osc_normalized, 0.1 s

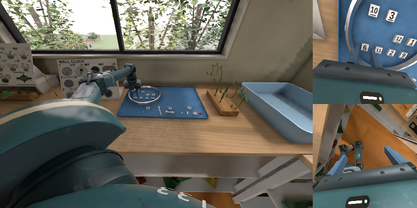R 349 -312 404, 0 0 -100, 0 -100 0, 110. L 459 663 39, 7 6 -100, 68 -74 0, 30. Base. Head 45 38. Camera 90 61 490, 56 56 -62, 71 -71 0

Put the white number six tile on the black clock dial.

[0.000, 0.000, 0.000, 0.000, 0.000, 0.000, -1.00, 0.000, -0.003, -0.039, 0.000, 0.000, 0.000, 0.45, 0.000, 0.000, 0.000, 0.000, 0.000]
